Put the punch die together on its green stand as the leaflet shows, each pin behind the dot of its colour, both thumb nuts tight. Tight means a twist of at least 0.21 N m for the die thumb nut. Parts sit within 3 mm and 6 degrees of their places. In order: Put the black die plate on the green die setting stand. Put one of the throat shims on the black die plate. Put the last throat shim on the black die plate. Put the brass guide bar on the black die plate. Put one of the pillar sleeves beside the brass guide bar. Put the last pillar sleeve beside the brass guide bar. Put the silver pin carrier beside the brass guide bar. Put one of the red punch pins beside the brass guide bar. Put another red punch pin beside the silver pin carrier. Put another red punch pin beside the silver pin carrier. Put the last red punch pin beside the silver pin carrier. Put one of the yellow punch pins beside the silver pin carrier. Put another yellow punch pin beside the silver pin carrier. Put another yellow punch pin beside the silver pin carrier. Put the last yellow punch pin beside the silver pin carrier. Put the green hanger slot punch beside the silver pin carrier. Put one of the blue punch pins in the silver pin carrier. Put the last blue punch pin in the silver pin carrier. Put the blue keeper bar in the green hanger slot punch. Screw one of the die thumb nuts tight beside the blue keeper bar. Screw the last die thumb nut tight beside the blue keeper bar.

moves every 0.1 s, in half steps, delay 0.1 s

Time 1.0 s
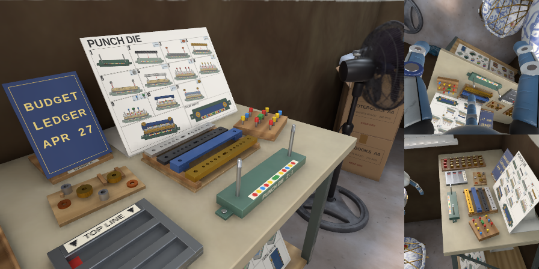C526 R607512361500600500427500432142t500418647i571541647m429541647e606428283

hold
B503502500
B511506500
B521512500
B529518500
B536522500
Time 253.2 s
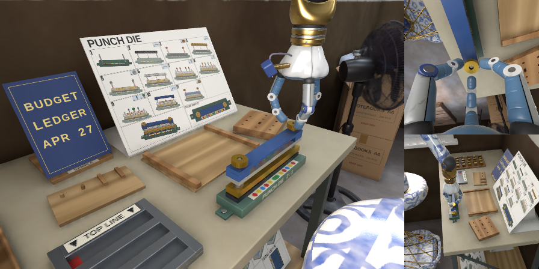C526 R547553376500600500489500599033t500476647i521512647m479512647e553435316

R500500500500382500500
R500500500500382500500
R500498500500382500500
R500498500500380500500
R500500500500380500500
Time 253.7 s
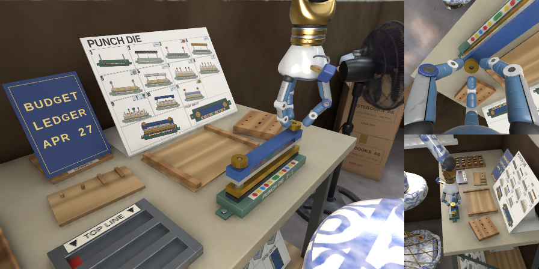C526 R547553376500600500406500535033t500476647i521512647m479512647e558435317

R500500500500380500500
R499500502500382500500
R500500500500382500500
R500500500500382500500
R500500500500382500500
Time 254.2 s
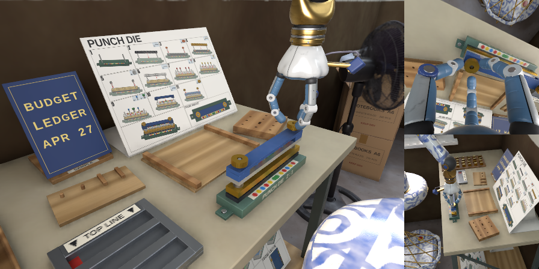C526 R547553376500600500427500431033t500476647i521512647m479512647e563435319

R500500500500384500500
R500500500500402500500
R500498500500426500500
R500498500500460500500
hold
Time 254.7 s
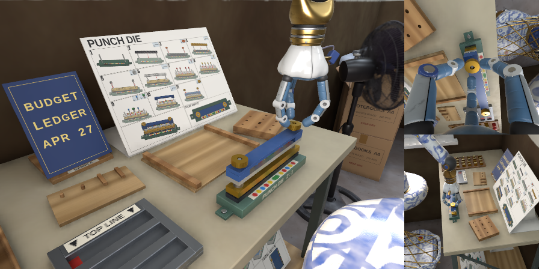C526 R547553376500600500506500400033t500476647i521512647m479512647e567435320

hold
hold
R501500498500504500500t500505500i495497500m505497500
R501500498500510500500
R500500500500530500500t500505500i495497500m505497500
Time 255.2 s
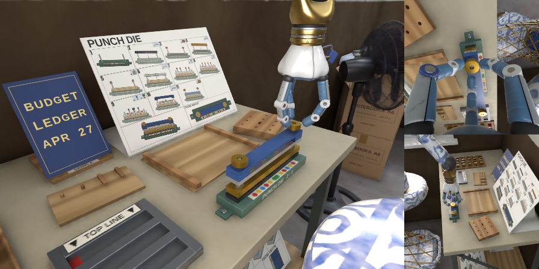C526 R547553376500600500506500400028t500478647i519511647m481511647e567435320

R499500502500556500500t500505500i495497500m505497500
R500500500500586500500t500505500i495497500m505497500
R500500500500608500500t500505500i499499500m505497500
R500500500500618500500t500505500m500500499
R500502500500620500500t500505500
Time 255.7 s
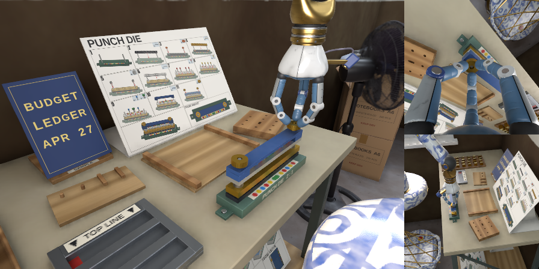C526 R547553376500600500439500421015t500486647i515507647m487508647e565435319

R500502500500620500500t500505500
R498502499500618500500t500505500
R498504499500622500500t500503498i495499498m504498499
R498504499499620502500t500507495i489495494m510494495
R497504500499620502500t500512493i483491491m515491492
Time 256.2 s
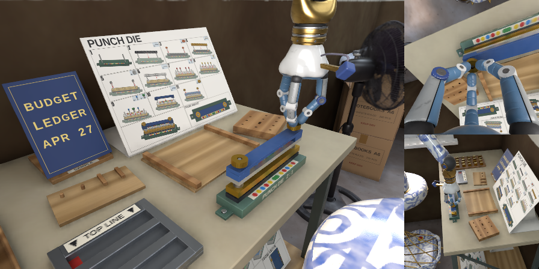C526 R548553376500600500402500520013t500489647i514508647m486508646e561434317

R497504500500620500500t500513493i482491490m516491491e474502498
R497504500500618500500
R499504502500618500500
R499504502499620502500
R499504502500620500500
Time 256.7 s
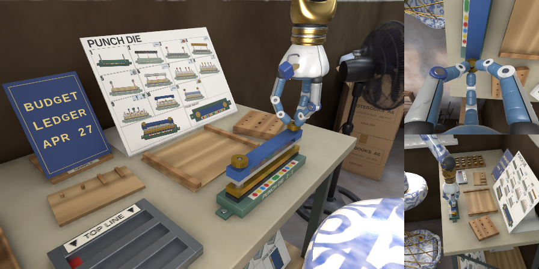C526 R547553376500600500474500597013t500489647i514507647m486507646e555435316

R499504502500620500500
R499504502500620500500
R499504502500620500500
R499504502500620500500
R500504500500620500500
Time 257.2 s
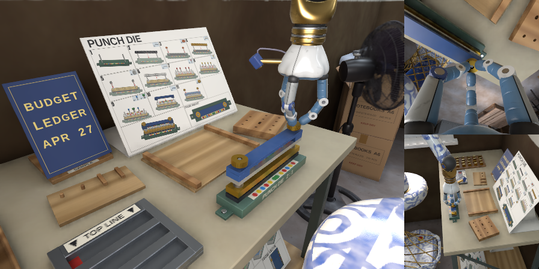C526 R547553376500600500576500565013t500489647i514507647m486507646e549436315

R500504500500618500500
R500504500500620500500
R500504500500620500500
R500504500498620499500e456516495
R502504501498620499500
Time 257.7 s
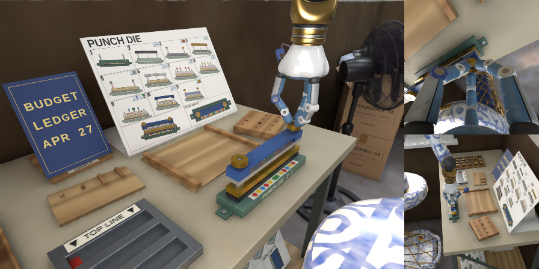C526 R547553376499600500592501461013t500489647i514507647m486507646e542437314

R500504500500620500500
R501504498501616498500
R501504498498598499500
R500504500498574499500
R503504500498542499500
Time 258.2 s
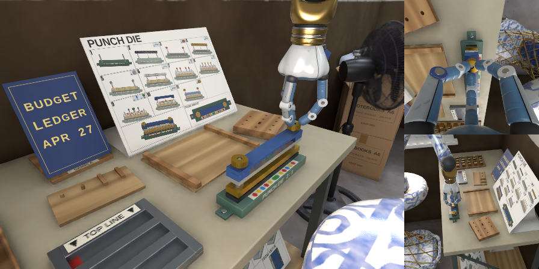C526 R547553376499600500517500401013t500489647i514507647m486507646e531442312

R501504498
R501504498500502500500
hold
R500500500
hold
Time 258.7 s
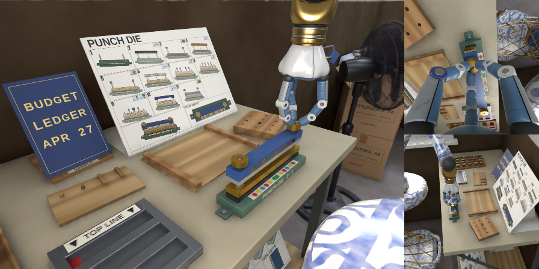C526 R547553376499600500504500400013t500489647i514507647m486507646e529443312

hold
hold
R501502498500496500500
R501504498500488500500t500509494i487493492m512494493
R501504498500466500500t500498498i497499497m503500498
R501504498500442500500t500489499i505504499m495504500
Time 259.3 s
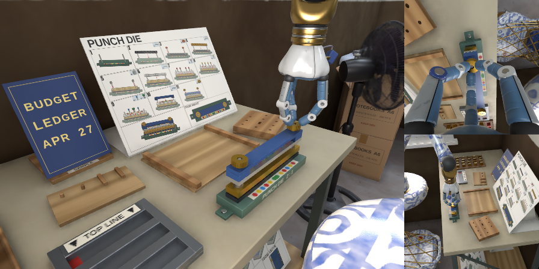C526 R547553376499600500511500401013t500488646i514507647m486506646e530443312

R500504500501412498500t500488500i507505500m493506501
R500502500501390498500t500488502i508505502m492506502
R500500500500382500500t500494501i505503501m496503501
R500498500499382502500t500499500i502501500
R500498503502380501500t500501500
